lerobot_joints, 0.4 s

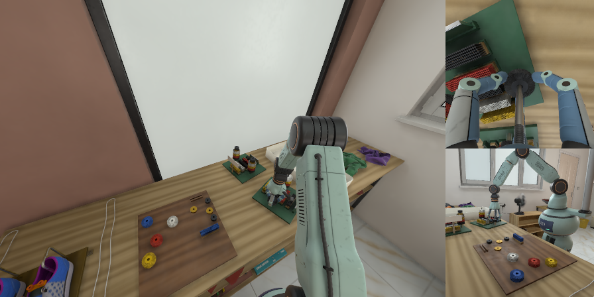R joints 37 42 103 5 31 -102, 387 -306 61, -1 0 -100, 50 87 0, 47, tips 0 -32 146, 27 16 146, -28 16 146. Torso joints 311. Base. Camera 49 172 780, 73 -36 -58, -44 -90 0
{"j1.pos": 37.2, "j2.pos": 42.1, "j3.pos": 103.2, "j4.pos": 5.4, "j5.pos": 31.2, "j6.pos": -102.0, "grip.pos": 33, "thumb_x.pos": 0.0, "thumb_y.pos": -31.5, "thumb_z.pos": 146.0, "index_x.pos": 26.8, "index_y.pos": 16.1, "index_z.pos": 146.0, "middle_x.pos": -27.7, "middle_y.pos": 16.4, "middle_z.pos": 145.8, "t1.pos": 310.7, "forward.pos": 0.0, "left.pos": 0.0, "turn_left.pos": 0.0}

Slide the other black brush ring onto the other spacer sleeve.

{"j1.pos": 37.2, "j2.pos": 41.6, "j3.pos": 103.2, "j4.pos": 5.4, "j5.pos": 31.8, "j6.pos": -101.9, "grip.pos": 38, "thumb_x.pos": 0.0, "thumb_y.pos": -35.1, "thumb_z.pos": 146.1, "index_x.pos": 30.4, "index_y.pos": 17.6, "index_z.pos": 146.1, "middle_x.pos": -31.2, "middle_y.pos": 18.7, "middle_z.pos": 146.0, "t1.pos": 310.6, "forward.pos": 0.2, "left.pos": 0.0, "turn_left.pos": 0.0}
